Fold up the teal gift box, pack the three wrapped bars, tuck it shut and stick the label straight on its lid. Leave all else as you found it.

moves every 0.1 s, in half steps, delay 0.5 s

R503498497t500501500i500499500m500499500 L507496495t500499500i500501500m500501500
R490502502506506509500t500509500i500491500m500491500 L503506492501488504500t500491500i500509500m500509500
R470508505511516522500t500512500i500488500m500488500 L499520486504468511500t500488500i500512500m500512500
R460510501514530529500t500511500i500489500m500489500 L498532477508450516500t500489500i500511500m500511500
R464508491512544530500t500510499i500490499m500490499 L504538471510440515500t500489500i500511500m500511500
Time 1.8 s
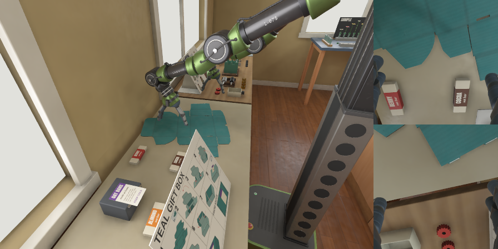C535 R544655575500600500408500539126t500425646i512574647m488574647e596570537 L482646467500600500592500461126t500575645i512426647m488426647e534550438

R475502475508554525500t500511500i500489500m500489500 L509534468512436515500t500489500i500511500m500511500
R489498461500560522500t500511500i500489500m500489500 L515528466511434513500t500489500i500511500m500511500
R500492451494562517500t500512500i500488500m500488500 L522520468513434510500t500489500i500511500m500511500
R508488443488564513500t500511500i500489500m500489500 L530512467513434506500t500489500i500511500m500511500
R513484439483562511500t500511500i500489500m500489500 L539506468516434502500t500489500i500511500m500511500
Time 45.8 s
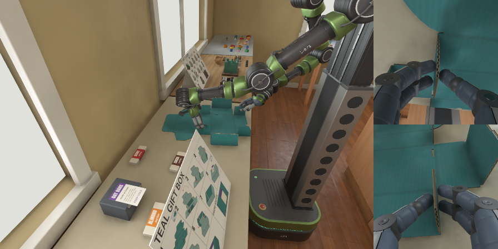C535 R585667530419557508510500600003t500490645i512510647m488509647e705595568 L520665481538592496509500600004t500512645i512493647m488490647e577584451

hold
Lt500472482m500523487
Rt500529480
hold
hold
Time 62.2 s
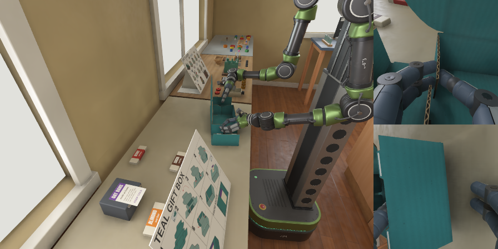C535 R558667552460574445507562578090t500446646i512553647m488553647e650612552 L548667478408540502501499600000t500508644i512495646m488494646e670608428

R497490450
R497482456
R498470462
R500462462
R499458460 Li500530479
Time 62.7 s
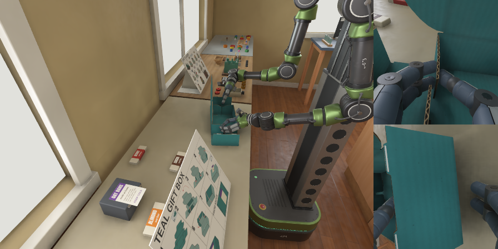C535 R558667547461574445507562579090t500446646i512553647m488553646e652612550 L548667478408540502501499600000t500508644i512495646m488494646e670608428

R499460458498498502500
R503466460498486506500i500498500
R510474463497472510500
R514486465497462512500m500497501
R514496469497460510500i500497500
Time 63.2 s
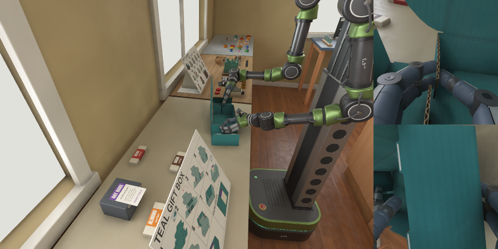C535 R557661538461574446507561579091t500446646i512554647m488553646e657612548 L548667478408540502501499600000t500508644i512495646m488494646e670608428

R511500477496472506500
Rm500497500
hold
hold
hold
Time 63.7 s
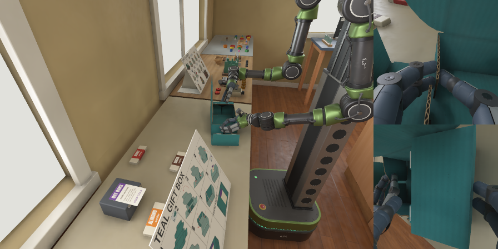C535 R558656530464572440494562578092t500446646i512554647m488555646e657612549 L548667478408540502501499600000t500508644i512495646m488494646e670608428

R500502500500500502500t500508500i500499500m500499500
R498504502502500504500t500512500m500501500
R496506504504500506500t500512500
R494506504504502506500t500512500
R494506504502502506500t500512500
R494506504502502506500t500512500
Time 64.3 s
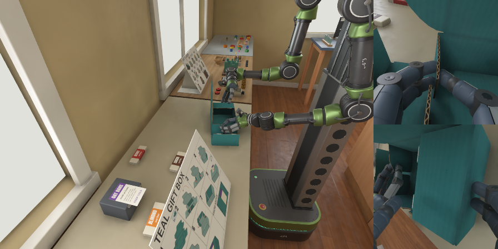C535 R560656527470570435482563576090t500446646i512553646m488553647e654612550 L548667478408540502501499600000t500508644i512495646m488494646e670608428

R494506504502500506500t500502499i500495500m500496500
R494506504504500506500t500500499i500494501m500495500
R494506504504500506500t500502499i500490500m500491500
R494506506504502506500
R494506504502502506500t500504500i500493500
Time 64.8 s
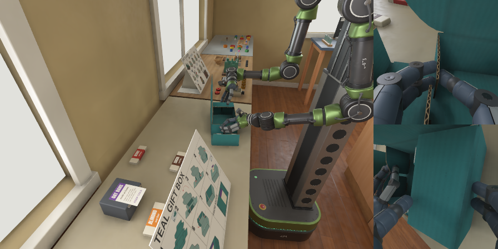C535 R559657528468570437481561577075t500461646i512553646m488554647e654612550 L548667478408540502501499600000t500508644i512495646m488494646e670608428

R494506504502502506500t500504500i500494500m500496500
R494506504504502506500t500505499i500494500m500496500
R494506504506502506500i500494500m500496500
R490506503512506507500t500504500i500494500m500496500
R488508501521510509500t500504500i500495500m500496500
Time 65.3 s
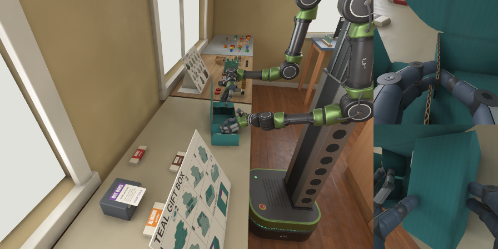C535 R557658529464571439479557579061t500469645i512547646m488546647e654612550 L548667478408540502501499600000t500508644i512495646m488494646e670608428

R486508497527514510500i500496500
R486508495531516510500t500504500i500495500m500496500
R486508493533518508500i500495500
R485508489534520506500t500503500i500495500m500496500
R485508489534522506500t500503500i500495500
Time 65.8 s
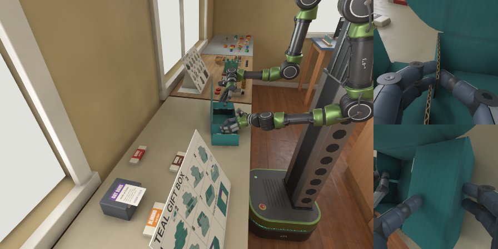C535 R556660530460571443478553582050t500474644i512541646m488541647e655612549 L548667478408540502501499600000t500508644i512495646m488494646e670608428

R485510489533522508500t500504500i500495500m500497500
R486512493533522510500t500504499
R484518495531520508500
R484524497531520508500
R482528497530520506500
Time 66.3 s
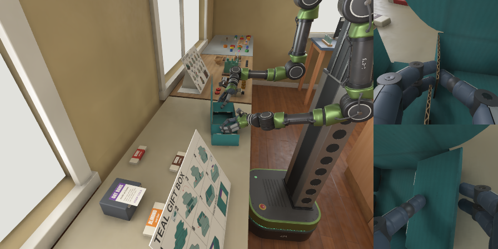C535 R552662530450579466486532594041t500478644i512537646m488536647e662612548 L548667478408540502501499600000t500508644i512495646m488494646e670608428

R484534499530520504500
R482538501528518502500
R486518501520512503500m500497500
Rt500504500i500497499m500497499
R502500500504502502500t500489502i500495500m500493500
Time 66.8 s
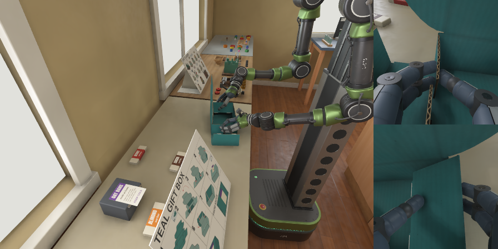C535 R549662528441581492500510600044t500476644i512537647m488536647e667611550 L548667478408540502501499600000t500508644i512495646m488494646e669608428

Rt500487502
Rt500486502 Li500530481m500522488
R500500500t500492501i500497500 L500500500500500500500
Ri500497500
Rt500499500i500497500m500497500
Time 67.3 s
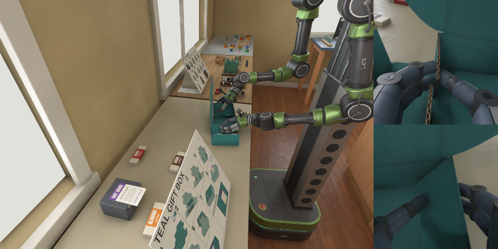C535 R547667528440579512511493599034t500481644i512532646m488533647e667611552 L548667478408540502501499600000t500508644i512495646m488495645e670608428

Rt500501500i500497500
Rt500502500i500497500
Rt500504499m500497499
Rt500504499
Rt500505499 L500502498498500502500
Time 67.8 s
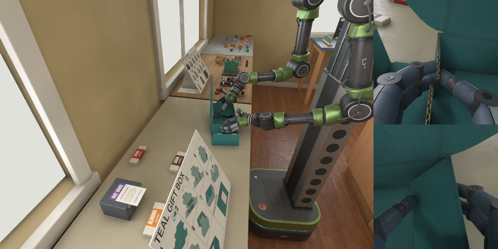C535 R547667529439578513512493599045t500466646i512528647m488528647e667611552 L548667478409540502501498600000t500508644i512495646m488495645e670608428

Rt500504499i500497499m500497499
Rt500504499
Rt500504500 L498504498498500502500
Ri500497499m500497499
hold
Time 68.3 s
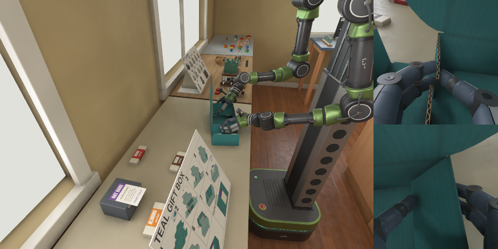C535 R547667529439578513512493599043t500468646i512528647m488528647e667611552 L548667478408540501501499600000t500508644i512495646m488495645e670608428

hold
Rm500496500
R500502500t500512497i500491498m500491498
R500504502502502500500t500524491i500481495m500482495
R500508504t500533484i500472490m500473490
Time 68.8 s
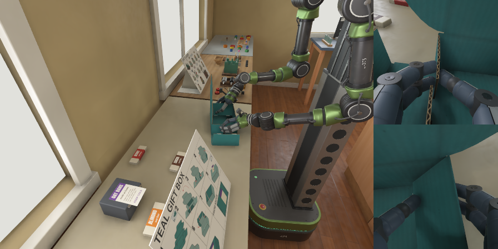C535 R547667529439578513512493599038t500472645i512527647m488528646e667611552 L548667478408540501501499600000t500508644i512495646m488495645e670608428

R502510504t500523488i500473489m500474489
R502512504t500518492i500471489m500471489
R504514506498498498500i500473489
R504516506496498498500t500517493m500474490
R504520506496498498500i500476490m500476490
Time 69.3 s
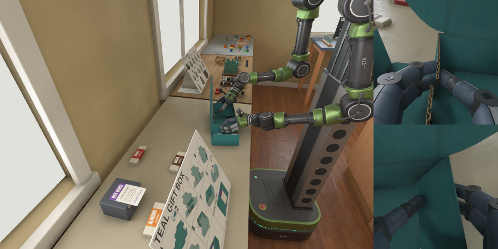C535 R547667529439578513512493599025t500482643i512524646m488525646e667611552 L548667478408540501501499600000t500508644i512495646m488495645e670608428

R504524506496498498500t500518491i500478491m500478491
R505526508496498498500
R505528508494496496500t500520488i500481492m500482492
R505528508494496496500 L498502500
R504528506494496496500
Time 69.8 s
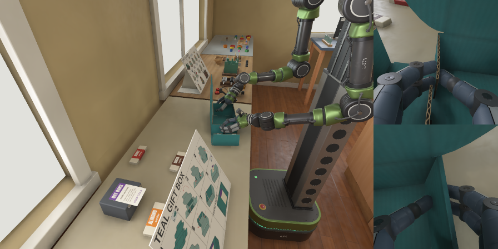C535 R547668531439578513512492599011t500489641i512517644m488517644e667611552 L548667478408540501501499600000t500508644i512495646m488495645e670608428

hold
hold
Rt500517491i500485494m500485494
Rt500519491i500483494m500484494
hold
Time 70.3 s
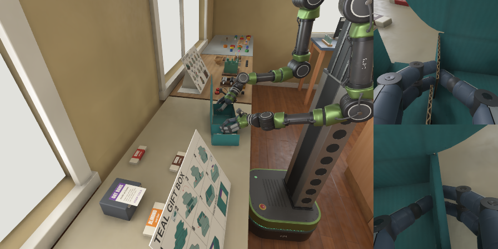C535 R547669532438578509509496599005t500491640i512513643m488513643e667611551 L548667478408540501501499600000t500508644i512495646m488495645e670608428

hold
R506524502498496504500t500517492i500485494m500485495
R506526504497494510500t500512495i500489496m500489497
R508528503497494514500t500506498i500494498m500494499
R506528502497496512500t500503500i500497500m500497500
R504522502499498510500t500501501i500498500m500499500
R502518502501500508500t500500501i500499500m500500501
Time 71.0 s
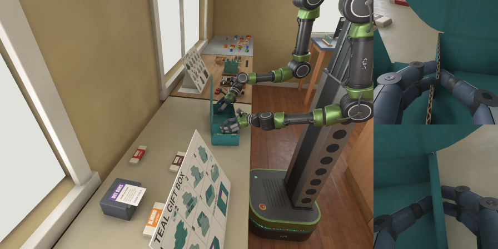C535 R547670532438578508509497600003t500492639i512512643m488512642e667611551 L548667478408540501501499600000t500508644i512495646m488495645e670608428

R502520502501500508500t500502500i500498500m500498500
R502524502501500508500t500502500m500499500
R502526502501500508500t500501500
R502528502501500510500t500500501m500499500
R502528502i500499500
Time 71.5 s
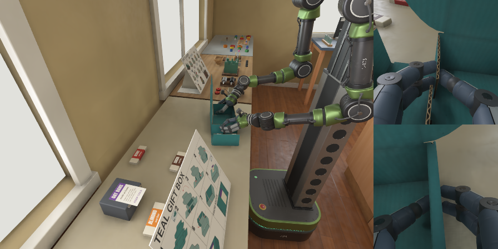C535 R547672532431572504506500600006t500490641i512513644m488513644e670611551 L548667478408540501501499600000t500508644i512495646m488495645e670608428

R502530500
hold
R502528500i500499500 L498502500498502502500
hold
hold
